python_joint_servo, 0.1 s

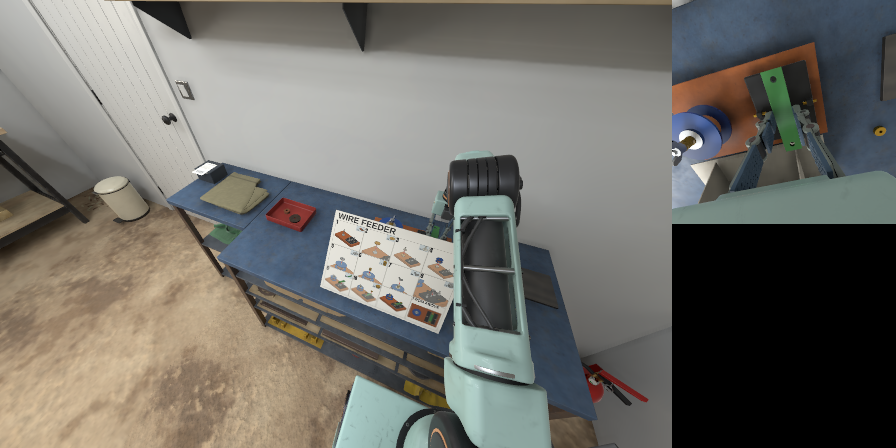R joints -13 60 -21 64 21 59 -7, 670 26 898, 0 0 -100, -3 -100 0, 31. Torso joints 404. Base. Camera -5 165 1542, 65 26 -71, 37 -93 0
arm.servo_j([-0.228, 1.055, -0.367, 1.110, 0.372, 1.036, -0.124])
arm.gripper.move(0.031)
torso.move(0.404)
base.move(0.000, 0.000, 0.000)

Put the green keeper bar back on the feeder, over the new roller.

arm.servo_j([-0.227, 1.059, -0.365, 1.109, 0.373, 1.032, -0.125])
arm.gripper.move(0.000)
